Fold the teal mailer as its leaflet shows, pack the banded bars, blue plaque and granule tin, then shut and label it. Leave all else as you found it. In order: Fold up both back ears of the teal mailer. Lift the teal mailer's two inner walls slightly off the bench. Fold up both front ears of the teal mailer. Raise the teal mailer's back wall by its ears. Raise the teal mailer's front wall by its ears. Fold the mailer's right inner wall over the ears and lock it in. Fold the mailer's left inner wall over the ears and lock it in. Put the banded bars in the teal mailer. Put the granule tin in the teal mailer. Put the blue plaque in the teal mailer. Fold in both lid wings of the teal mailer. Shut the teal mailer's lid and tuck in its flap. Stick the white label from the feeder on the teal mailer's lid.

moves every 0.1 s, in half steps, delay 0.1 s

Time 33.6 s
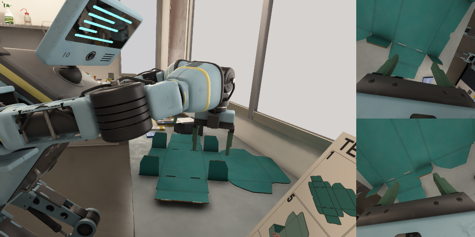C515 R530561399499600501599501484088e475519347 L512557456482598499402482497086e470518513

R524502498497478497500 L510500500500520503500
R510502500 L503500500500506500500
L500498500
hold
hold
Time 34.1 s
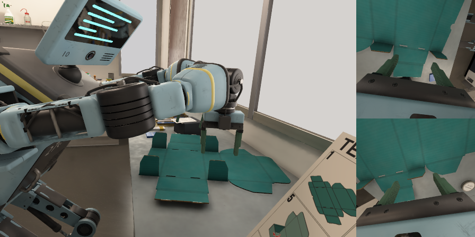C515 R534561399500600500600500494088e476519350 L513557456481598501402481506086e470516510

hold
R500518500
R502538499
R503552497500498500500
R503554497
R502548499
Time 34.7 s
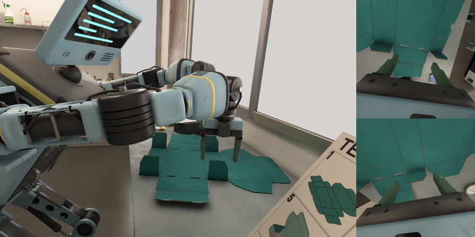C515 R534569399501600500600499495088e477524348 L513557456481598501402481506086e470516511

R502536499500498500460
R502518499
R500506500
hold
hold
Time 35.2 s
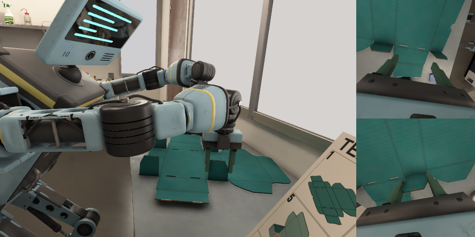C515 R534575398501600500600499495059e477527347 L513557456481598501402481506086e470516511

hold
R500500500500500500500
R496498501499500486500
R490494500499500470500e488480453
R487492500500500462500e483478444
R486492501499500460500e480488444
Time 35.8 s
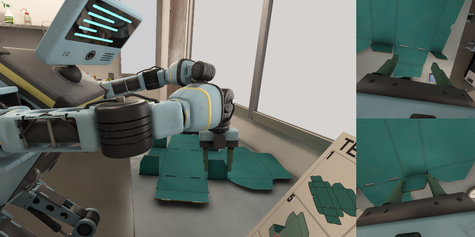C515 R533574399515599499599485495059e474524339 L513557456481598501402481506086e470516511

R486494501497498458500e484492454
R486496501496498457500
R484496500498500456500
R482498499498500453500
R483500501496498454500
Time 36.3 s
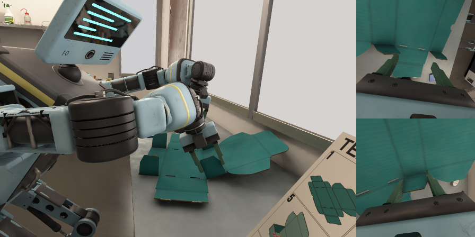C515 R529572399552585497585447495059e470523328 L513557456481598501402481506086e470516511

R483502501496498454500 L500502500
R483504501496500457500e498508491 L502510499
R484506500497500461500e502510499 L502520496500498500500
R490506500498500478500 L502526496
R497506500499500493500 L502526499
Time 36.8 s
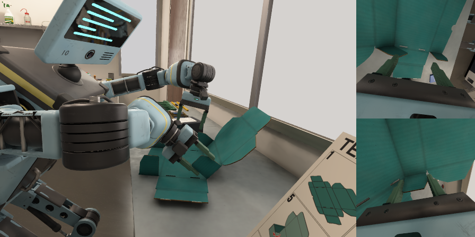C515 R524572399582558496558418497059e470525326 L513560456481598501402481505086e470518511

L500516500
R500504500498500501511 L500510500
hold
R503502500500500500500
hold
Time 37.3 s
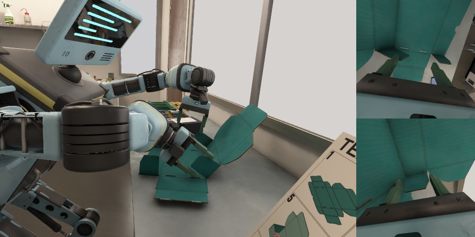C515 R524573399582557496557418498070e470525327 L513563456482598501402482505086e470519511

R499498496 L497506500
R488484479503502503500 L493508501
R475472463507508505474 L490508500
R460468466523522510500 L486510501
R450474479538534513500e487494477 L486510501
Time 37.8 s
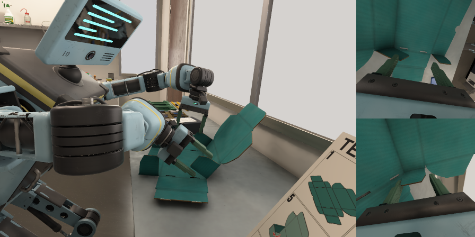C515 R520569394580559495559420491060e466524320 L512563455483598501402483505086e470519512

R447478489545540515500e492496486 L486510501
R449480495547544516500 L488510502
R449482497547544516500
R450484499545544515492
R450488505544546513500
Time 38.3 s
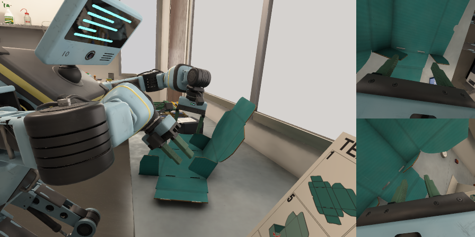C515 R506563392569572495555443439042e465524317 L510563456483598501402483505086e470519514

R450492515543548512500e509502511
R449496523542548510500e512494521
R450498527539550510500e513478528 Le500502497
R451500529538550508500e512474534
R453502530536548510500e508466532
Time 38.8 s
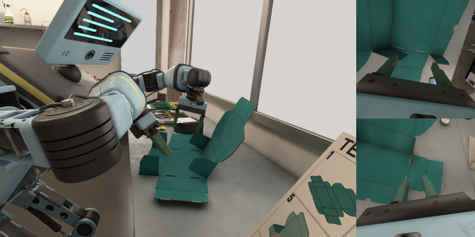C515 R492561396559581496522479405036e467521323 L510563456483598501402483505086e470519514

R460500524530540509500e504472525
R471500518523532507500
R483500511513518503500
hold
hold
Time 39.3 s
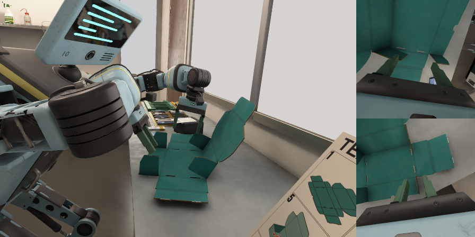C515 R484561401553584497495499400036e469518328 L510563456483598501402483505086e470519514

hold
R501516502
R500532500
R500542500
R502544499
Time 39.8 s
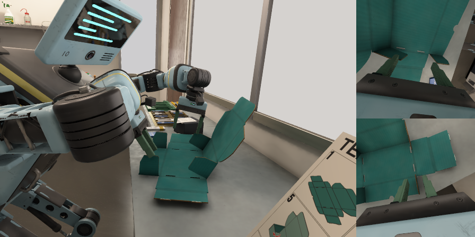C515 R484567401553584497495499400036e470521328 L510563456483598501402483505086e470519514

R500540500
R500530500501500502464
R500516500
hold
hold
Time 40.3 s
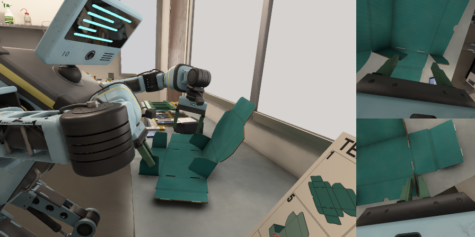C515 R484573401553585497495500400004e470526327 L510563456483598501402483505086e470519514

hold
hold
hold
R507498499500500513500
R512498498501500527500e493496488
R514498499502500534500
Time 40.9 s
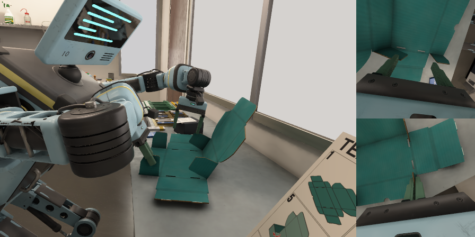C515 R485573401544590497495500400002e470525326 L510563456483598501402483505086e470519514

R516498500500500536500
R517498499503500539500
R517500499503500542500
R518502501503502542500
R518502501503502542500
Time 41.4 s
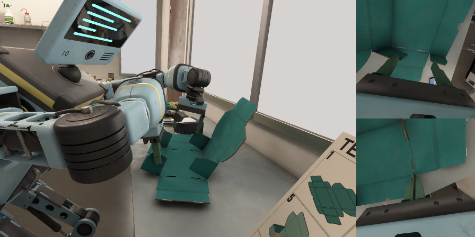C515 R489572401509600499496499400002e470528326 L510563456483598501402483505086e470519514

R518504501503502542500
R520506499503502542500
R518508501503502542500
R518508501501502540500e514504533
R516510500500500538500e512492534
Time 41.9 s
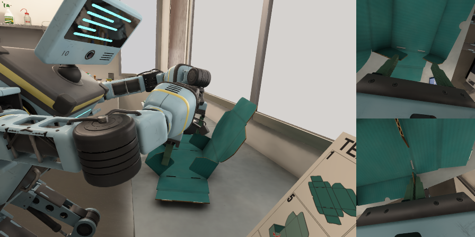C515 R493573401470595501495500400002e473532333 L510563456483598501402483505086e470519514

R516510500500500536500e509494531 L497508500501500502500
R514510499501502533500e510494535 L497512500501500494500
R512510498500502526500e508494529 L496516501500500487500
R507508499500502513500e505496516 L496522501498500481500
R503506500499502506528e502502506 L496524501498500478500
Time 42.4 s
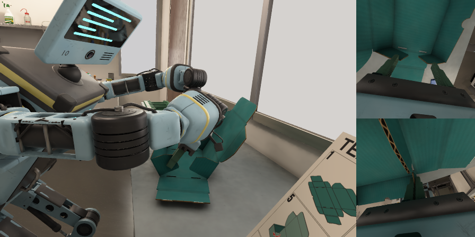C515 R496574401446584503495500400002e476530341 L510565456494600500400494505085e468519518

L498520501499500486500
hold
hold
R503496500499500496500 L498520501501500502492
R506474501499500486500 L498524501
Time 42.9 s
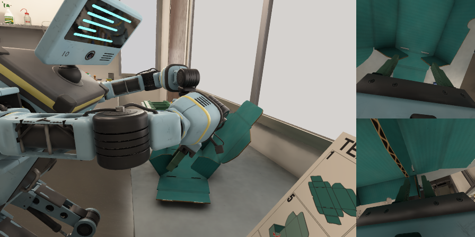C515 R496574401446584503495500400030e476530341 L510565456500600500400500505082e467519520

R509450498497500471484 L498528501500500503477
R514432489499500457500 L498530501501500504500
R520428474502500452500 L498530501501500504479
R526454446510502458500e463466425 L498534501501500507500
R532490418515502467500e455496406 L498532501500500510485
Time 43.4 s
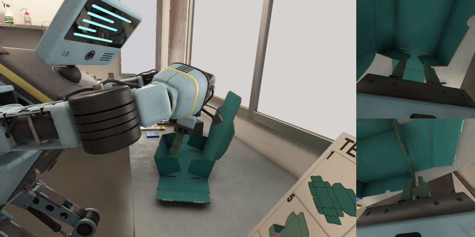C515 R500559395479598505495504400014e469518329 L509568456497600500400497505040e468520520

R533508404517502473500e446514397 L500536500501500514500
R533512404518502478500e445524406 L500532500501500514485
R528520408521502481500e438532411 L500530500500500510500
R524532412523502484500
R513548420524502491500 L498518501
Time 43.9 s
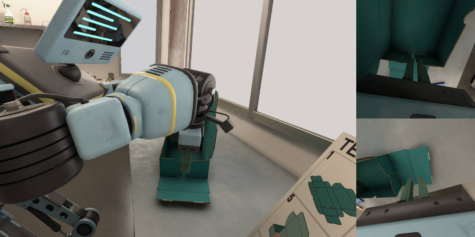C515 R508564369500597524495524403014e454526304 L509571456488599500401488505010e469523517

R508554434525500496500
R504554448523500500500
R504542461517500499500
R502522478510500500500
R502508493503500500500
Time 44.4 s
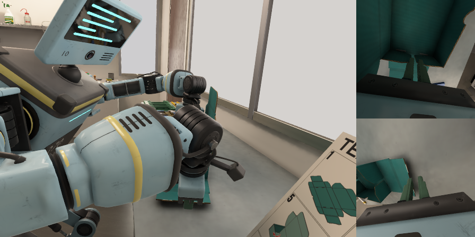C515 R509575356502591540496541409014e443535294 L509571456488599500401488505010e469523517

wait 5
R501500502
hold
R501502502
R501502502
hold
R503508503500500500486
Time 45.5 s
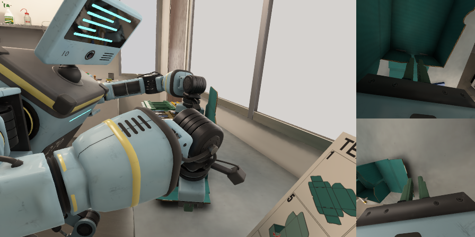C515 R509575356502592540496540409014e443535294 L509571456488599500401488505010e469523517

R503522507
R506532511500498500500
R506534511
R505526516500498500500e507502505
R503512526
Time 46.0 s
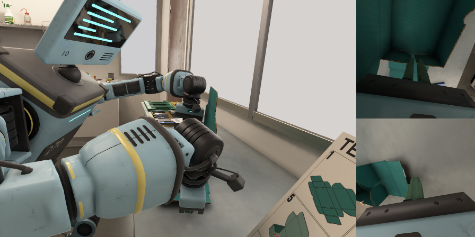C515 R510582359502592540497540409000e445537295 L509571456488599500401488505010e469523517

R503498529503500497500
R504490520505502496500
R502480512507504492510
R501470514506506488500
R500466523507506487525
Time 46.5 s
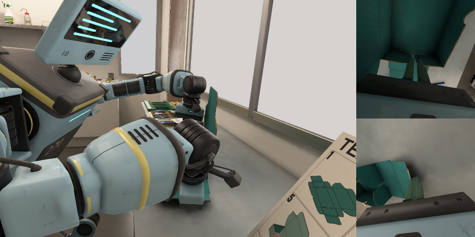C515 R511579363507590543497544410009e445536294 L509571456488599500401488505010e469523517

R501462527508506488500
R504464533508506488525
R503468542508506488500
R503474554510506490517e507488505
R504484566510506490500
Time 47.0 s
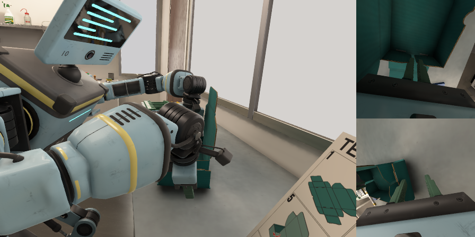C515 R511569372520585549497550414054e444534294 L509571456488599500401488505010e469523517

R503492574509504492500
R503500577
R504502579500498500494
R503504577491498502500
R503504564480500501490e554472557
